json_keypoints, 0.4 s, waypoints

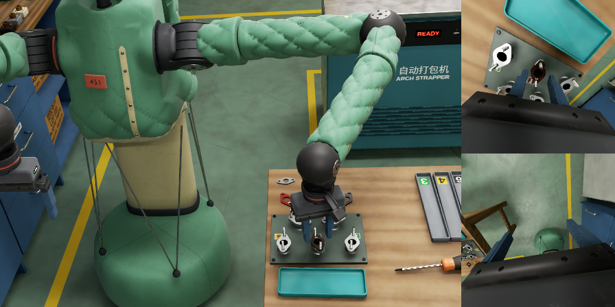R 835 8 1088, 0 0 -100, 0 -100 0, 110. L 676 582 858, 0 0 -100, 25 -97 0, 41. Camera 1692 545 1889, -78 -11 -61, -7 99 -9
{"right": {"points": [835.5, 7.9, 1207.6, 835.2, 72.6, 1087.4, 835.4, -57.4, 1087.7]}, "left": {"points": [676.4, 582.5, 977.5, 683.5, 552.7, 857.6, 668.3, 611.5, 857.5]}}

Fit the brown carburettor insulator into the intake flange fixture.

{"right": {"points": [835.5, 7.5, 1207.5, 835.3, 72.3, 1087.4, 835.4, -57.7, 1087.6]}, "left": {"points": [676.7, 582.4, 1040.0, 683.7, 552.7, 920.1, 668.6, 611.6, 920.0]}}
